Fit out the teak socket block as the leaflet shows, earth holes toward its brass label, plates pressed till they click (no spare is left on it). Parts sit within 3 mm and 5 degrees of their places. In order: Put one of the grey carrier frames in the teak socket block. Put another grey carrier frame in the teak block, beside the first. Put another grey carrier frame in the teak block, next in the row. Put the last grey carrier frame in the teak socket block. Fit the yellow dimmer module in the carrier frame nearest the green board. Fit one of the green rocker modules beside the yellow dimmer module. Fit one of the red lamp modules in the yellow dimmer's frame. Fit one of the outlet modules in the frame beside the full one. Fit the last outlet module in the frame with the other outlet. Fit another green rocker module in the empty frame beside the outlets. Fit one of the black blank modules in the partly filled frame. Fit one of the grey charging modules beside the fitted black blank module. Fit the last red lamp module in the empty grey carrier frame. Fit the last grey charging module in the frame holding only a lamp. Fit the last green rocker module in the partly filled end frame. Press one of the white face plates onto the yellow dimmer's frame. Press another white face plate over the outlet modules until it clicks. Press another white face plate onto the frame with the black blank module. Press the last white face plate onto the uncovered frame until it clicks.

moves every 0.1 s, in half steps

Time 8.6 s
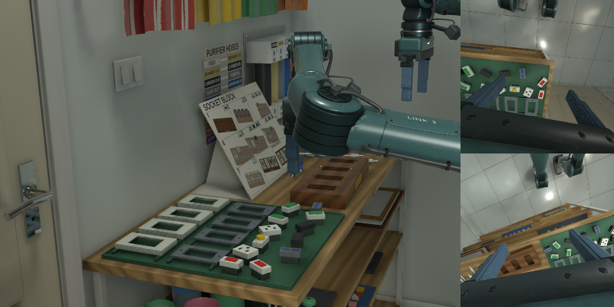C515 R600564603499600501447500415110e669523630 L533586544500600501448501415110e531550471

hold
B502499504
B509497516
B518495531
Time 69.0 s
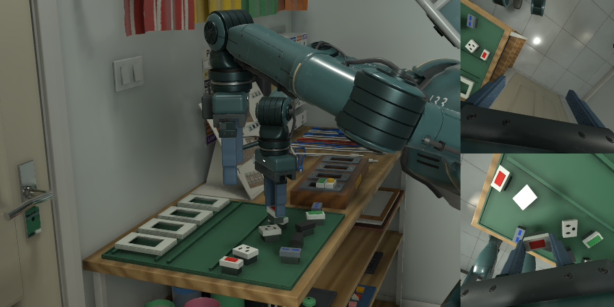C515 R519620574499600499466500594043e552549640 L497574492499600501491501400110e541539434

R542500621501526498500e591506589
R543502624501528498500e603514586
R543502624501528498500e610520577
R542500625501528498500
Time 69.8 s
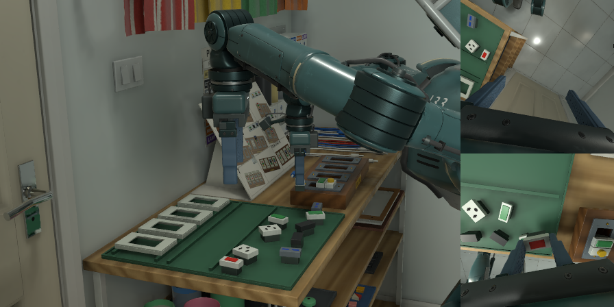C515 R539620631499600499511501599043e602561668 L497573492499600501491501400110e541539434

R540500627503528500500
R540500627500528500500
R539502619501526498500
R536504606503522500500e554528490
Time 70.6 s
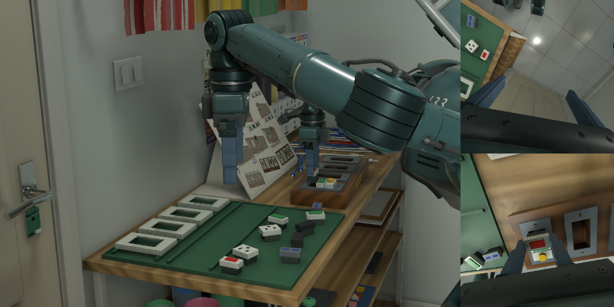C515 R551627665500600500536500593043e626572667 L497573492499600501491501400110e541539434

R500518500
R500506500
hold
hold
R501502498499500502500
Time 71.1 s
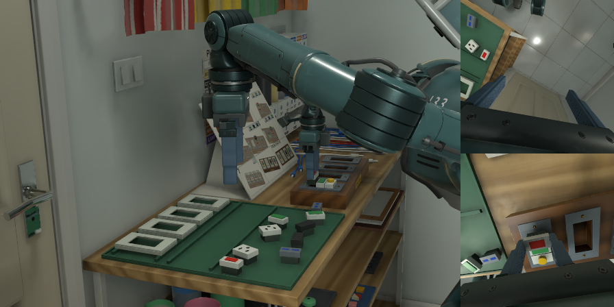C515 R551628666500600500536500593043e626572667 L497573492499600501491501400110e541539434

R504504498
R504506498
R501510498
R501512498
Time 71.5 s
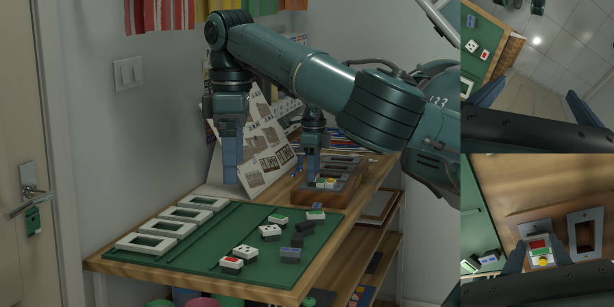C515 R552630665500600499536501593043e627572667 L497573492499600501491501400110e541539434

R500510500502500501500
R500510500
R503514500
R500500500
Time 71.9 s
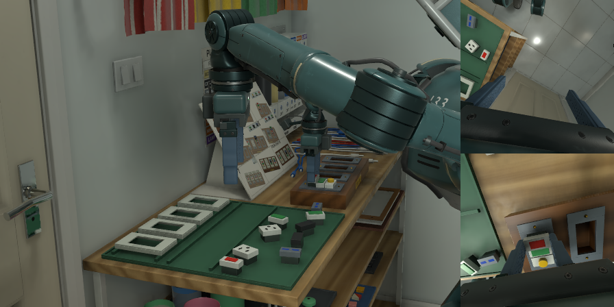C515 R552631665499600500536500593043e627572667 L498573492499600501491501400110e541539434

R502500501
hold
hold
hold
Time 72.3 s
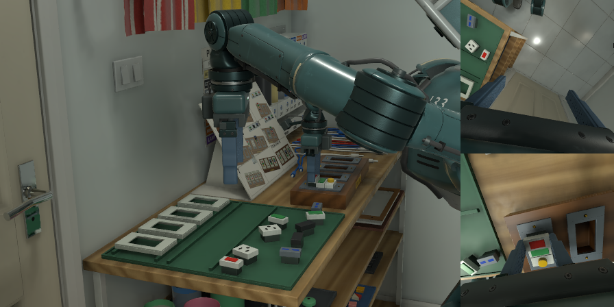C515 R552631665499600500536500593043e628572667 L497573492499600501491501400110e541539434

hold
R500502500
R500504500
R500508500
R501510498
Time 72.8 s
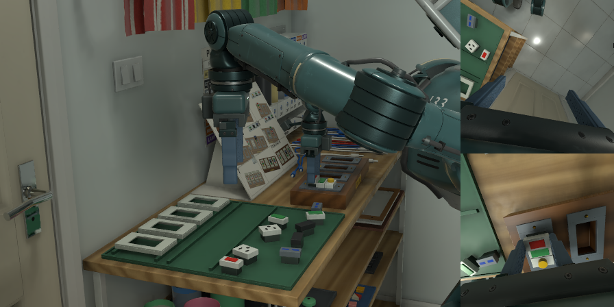C515 R552632665499600500536500593043e627572667 L497573492499600501491501400110e541539434

R501510498
R500510500
R500508500
hold
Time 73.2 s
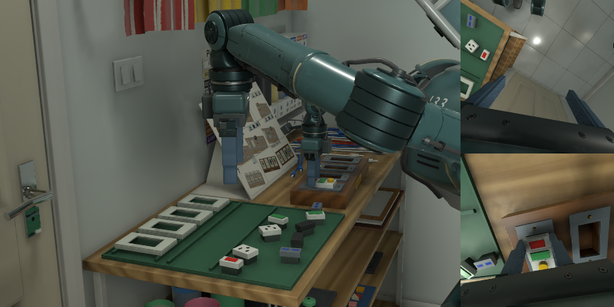C515 R552634665499600500536500593043e627572667 L497573492499600501491501400110e541539434

hold
R500502500500500500513
hold
hold
hold
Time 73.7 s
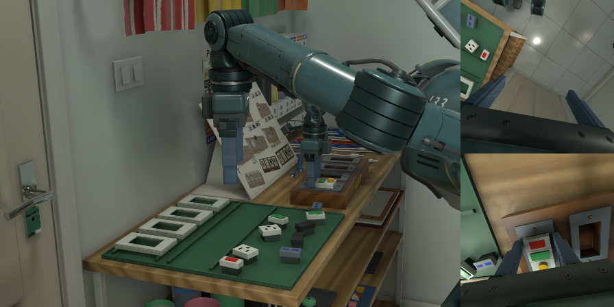C515 R552634665499600500536500593056e627572667 L497573492499600501491501400110e541539434

R500494500
R500480500
R496466495500498500500
R490454480498494499500
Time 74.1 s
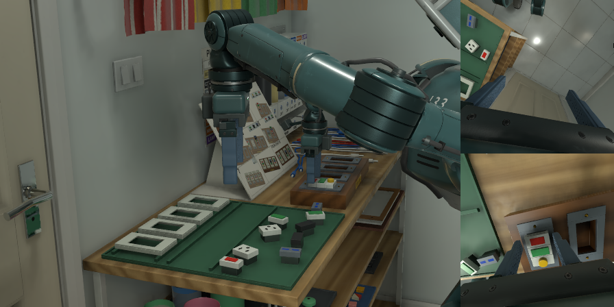C515 R552630665499600500535500593056e627572667 L497573492499600501491501400110e541539434

R478454456498486499500
R462474424500474500500
R452494400500466500500
R449502390500462500500
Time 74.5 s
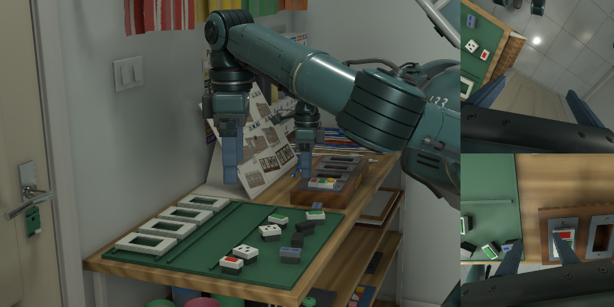C515 R544624649499600500518500598056e617567668 L497573492499600501491500400110e541539434

R448502389500462500500
R448500392500464500500e396460490
R447500391498464499500e391456482
R445498392499464502500
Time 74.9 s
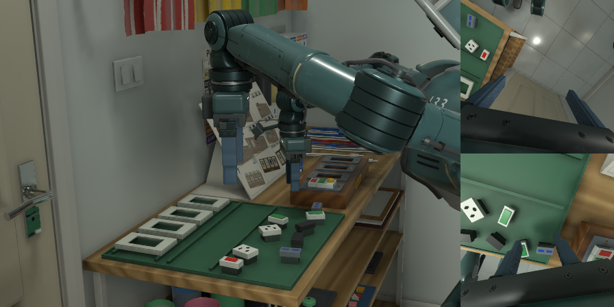C515 R532624625500600500490500599056e594559667 L497574492499600501491500400110e541539434

R445500392499464502500
R447500394498464499500
R447502394498462499500
R447502391499462502500
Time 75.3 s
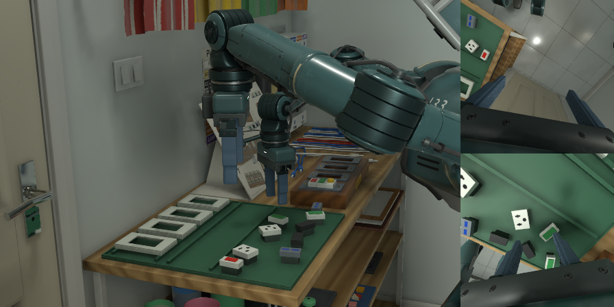C515 R522624605501600500466500594056e569554656 L497573492499600501491500400110e541539434

R445500390499464502500e404486421
R445500392499464502500
R447500396499464502500
R452504407499466502500
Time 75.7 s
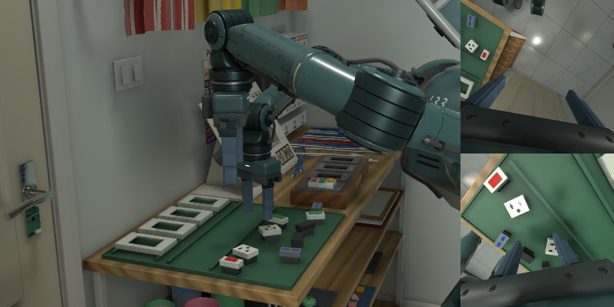C515 R508624578500600500438500579056e550552637 L497573492499600501491500400110e541539434

R460510426499472502500
R474524451499482502500
R486530475
R494526491499498502500
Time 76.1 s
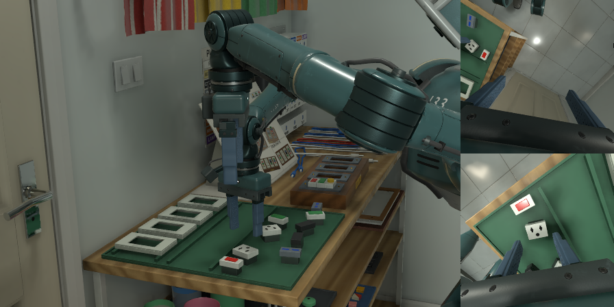C515 R502628566500600500428500569056e542556626 L497573492499600501491500400110e541539434

R498518499
hold
R499502502
hold
hold
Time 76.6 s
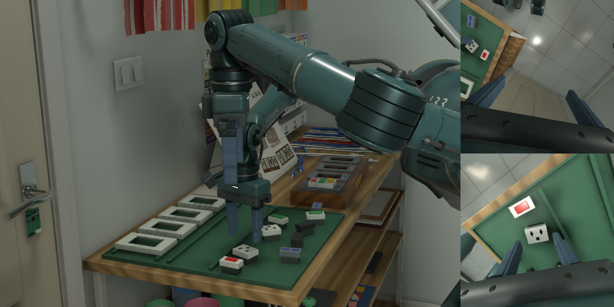C515 R502631565500600499427500569056e542557626 L497573492499600501491501400110e541539434

R500510500
R500524500501502498500
R500532500
R498532499
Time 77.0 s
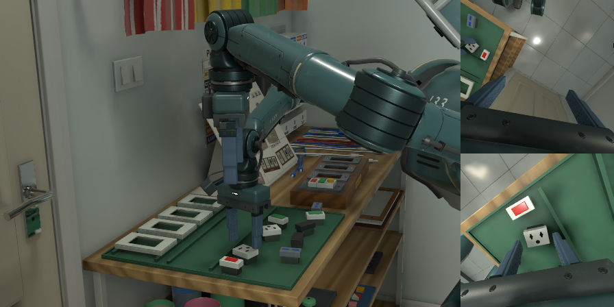C515 R502635565501600500428500569056e541559625 L497573492499600501491501400110e541539434

R498526499
R500516500
R502508501
hold
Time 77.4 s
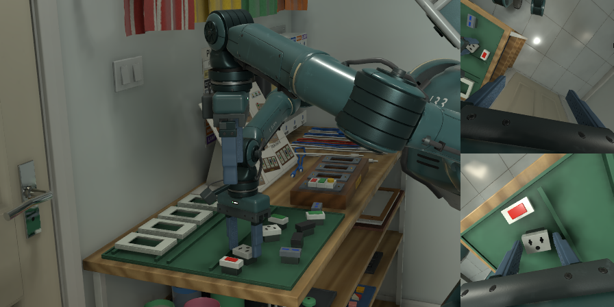C515 R502639565500600500428500569056e541561625 L497573492499600501491501400110e541539434

R500500500
hold
R500500500500500500460
R500500500500500500460
R500500500500500500460
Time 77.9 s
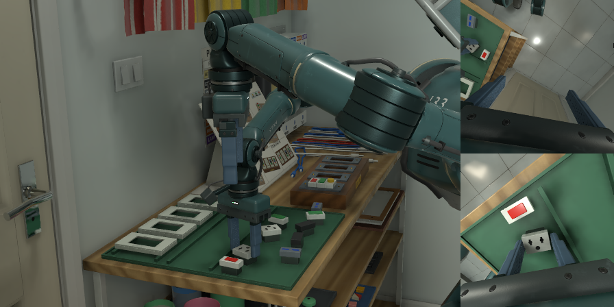C515 R502639565500600500428500569044e541561625 L497573492499600501491501400110e541539434

R500500500500500500460
R500496500500500500490e500488497
R500482500500500500490e500484497
R500464500500500500490
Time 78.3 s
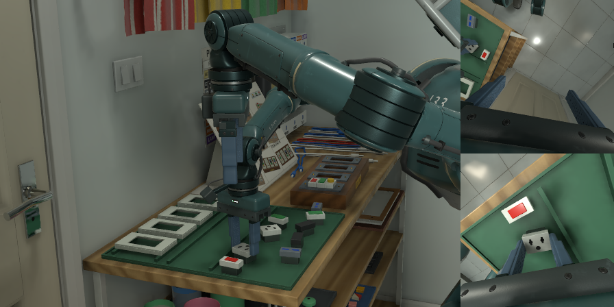C515 R502637565500600500428500569043e541559625 L497573492499600501491501400110e541539434

R500438503
R504418511500502500500
R525430543500512500500
R546456579500524500500
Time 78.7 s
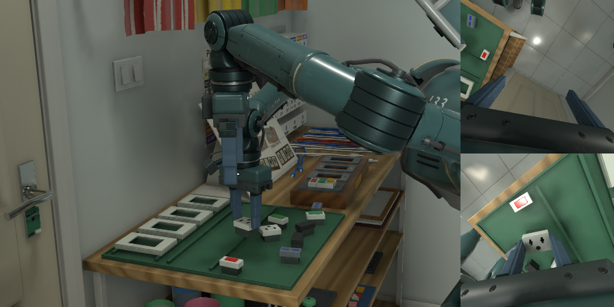C515 R504623569500600500431500572043e545552631 L497573492499600501491501400110e541539434

R558482603501530498500
R563496609501530498500
R563500609501532498500e592500588
R562500611501532498500e599502578
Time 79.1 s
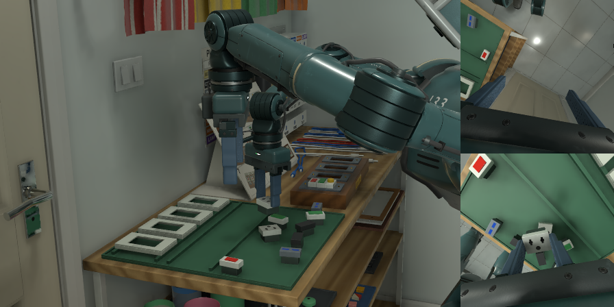C515 R517620592499600500449500586043e563551651 L497573492499600501491501400110e541539434

R564502612501532498500
R565502610501532498500
R564502612501532498500
R562500611500532500500
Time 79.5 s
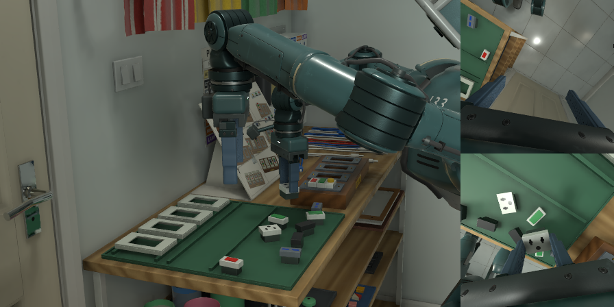C515 R532620617500600500471500596043e588556665 L497573492499600501491501400110e541539434

R564500612500532500500
R562500611501532498500
R561502612501532498500
R561502612503532500500
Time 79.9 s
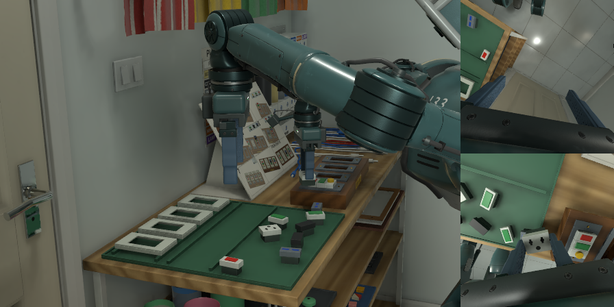C515 R546620641499600499495501600043e616567669 L497573492499600501491501400110e541539434

R563502614503532500500e599548484
R563500614501532498500e580544480
R561500615501532498500e568534478
R563502614501532498500e555524479
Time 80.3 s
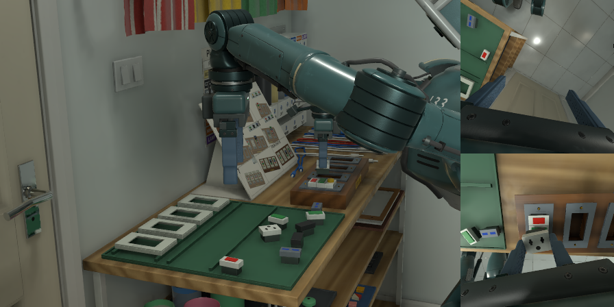C515 R560620665499600499519501598043e634576664 L497574492499600501491501400110e541539434

R555502600501528498500e540520483
R544506582503524500500e527512487
R529524551503514500500e516506492
R513540522e512504494
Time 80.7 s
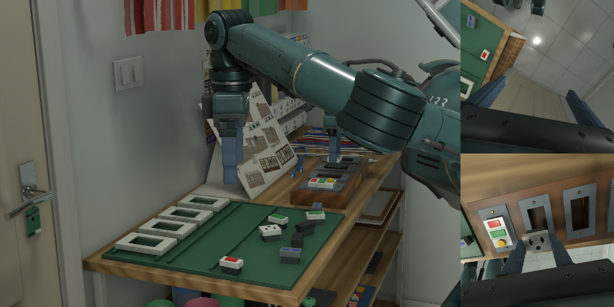C515 R569622681499600499535501594043e641579661 L497573492499600501491501400110e541539434

R504536508e505506496
R500524503e504502498
R500512500500502500500
hold
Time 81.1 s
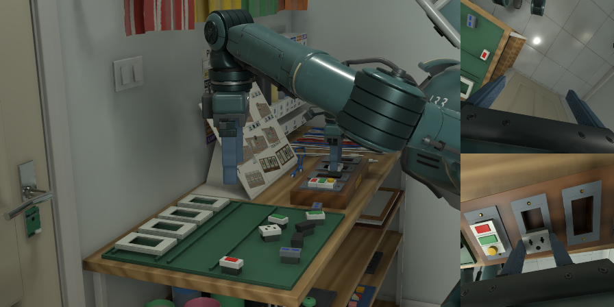C515 R570629683500600500536500593043e642580661 L497573492499600501491501400110e541539434

hold
hold
R497504500500498500500
R497508500
R499510502
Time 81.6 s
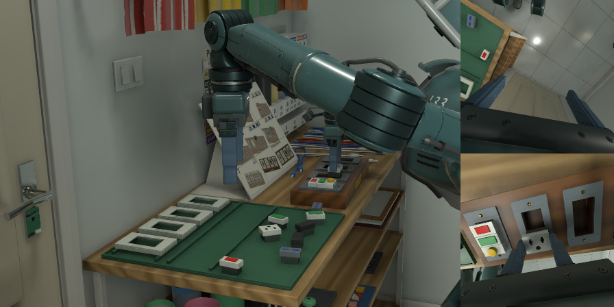C515 R570629683500600500536500593043e642579661 L497573492499600501491501400110e541539434

R500510500
R500508500
R500508500
R502510501
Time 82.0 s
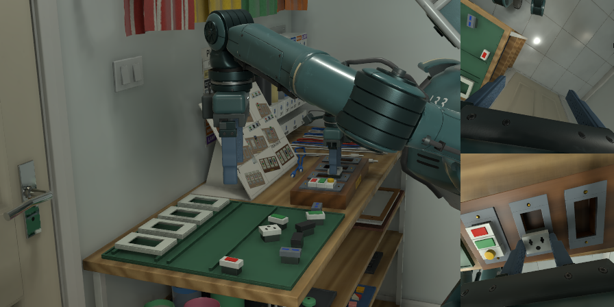C515 R570631683500600500536500593043e642579661 L497573492499600501491501400110e541539434

R503510500
R501510498498500499500
R500510500
R500506500
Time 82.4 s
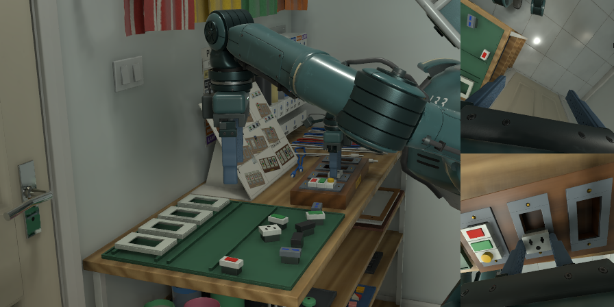C515 R570634683500600499536501593043e642579661 L497573492499600501491501400110e541539434

hold
R500500500
hold
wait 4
R500500500500500500513
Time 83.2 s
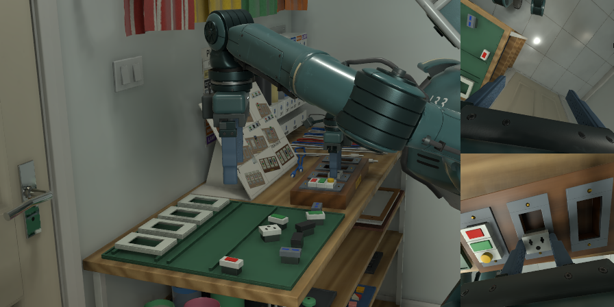C515 R570634683500600499535501593043e642579661 L497573492499600501491501400110e541539434

hold
hold
hold
R500492500
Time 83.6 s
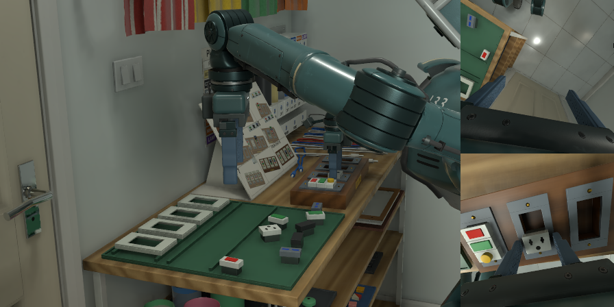C515 R570634683500600499535501593056e642579661 L497573492499600501491501400110e541539434

R500476500
R493462490500492500500
R483452472500480500500
R468460446500462500500
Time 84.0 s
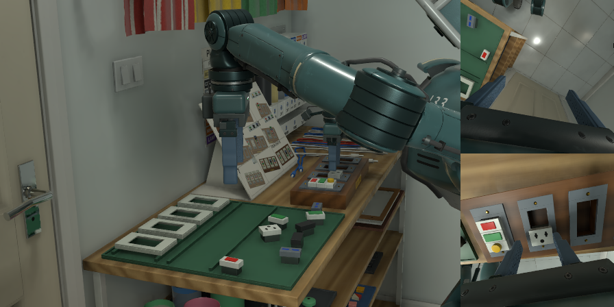C515 R569628681500600499531501595056e641578662 L497573492499600501491501400110e541539434

R452482414500442500500e466488515
R440496396500428500500e450482520
R437500394500424500500e436474522
R438502392497424500500
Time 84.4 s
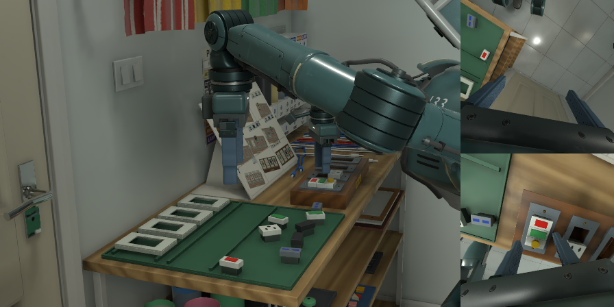C515 R556624660500600500479500598056e630574666 L497573492499600501491500400110e541539434

R437500391497424500500
R438502392499426502500
R437502394499426502500
R438500392497424500500
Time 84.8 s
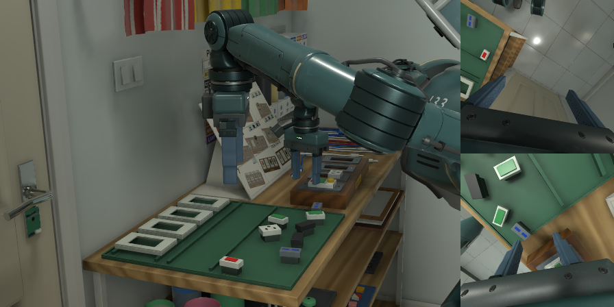C515 R542624636500600500429500570056e609564669 L497573492499600501491500400110e541539434

R435500392497424500500e379450482
R435502392499426502500
R436500395499426502500
R439502398499426502500
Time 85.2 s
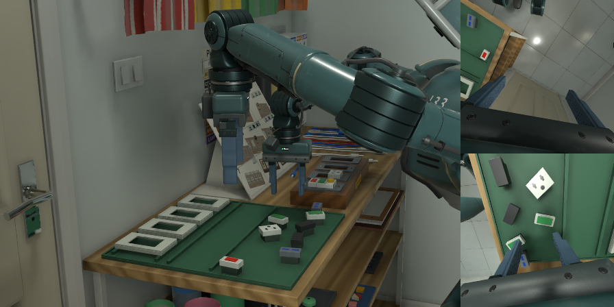C515 R528624612501600500402500520056e581555662 L497573492499600501491500400110e541539434

R441502404499430502500
R453512425499446502500
R469526452497466500500
R483530475497484500500e471504479
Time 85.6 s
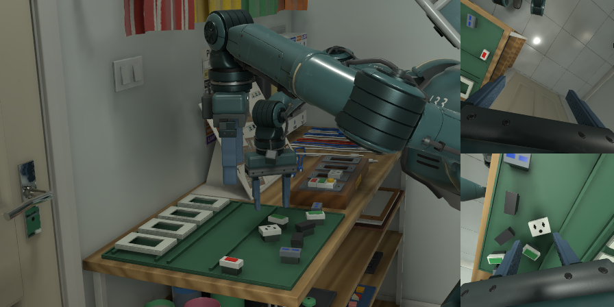C515 R518627596501600500402501479056e564554652 L497573492499600501491500400110e541539434

R493524490499494502500
R497516498
hold
hold
